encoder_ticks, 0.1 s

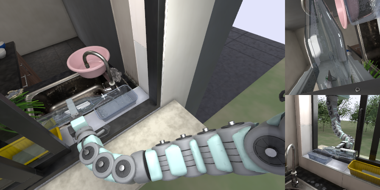R joints -99 10 14 11 -70 -22 15, 553 561 124, 97 24 0, -2 6 -100, 66. Torso joints 415. Base. Camera 101 373 602, 62 -18 -76, -36 -93 -7
923,2164,2209,2176,1250,1800,2220,66,415,0,0,2048

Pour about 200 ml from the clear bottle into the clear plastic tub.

924,2164,2209,2176,1249,1800,2220,60,415,0,0,2048
